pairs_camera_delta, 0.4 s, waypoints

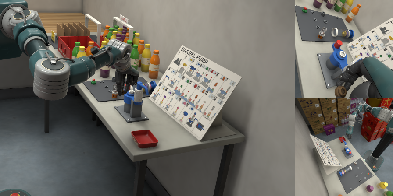R -99 -27 1521, -11 91 41, 35 -35 87, 16, tips 14 30 124, 25 61 126, 6 62 125, -9 41 57, -22 42 51. Base. Camera 763, 11 -91 -40

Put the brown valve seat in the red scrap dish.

position x=+31 y=+78 z=-47 rotation rx=+0.7 ry=-6.6 rz=-3.1 grip=-15 thumb thumb_x=+2 thumb_y=+12 thumb_z=-3 index index_x=-2 index_y=-8 index_z=-3 middle middle_x=+0 middle_y=-4 middle_z=-2 ring ring_x=-1 ring_y=+3 ring_z=-1 little little_x=+0 little_y=+0 little_z=+0 | base forward=+0 left=+0 turn_left=+0.0
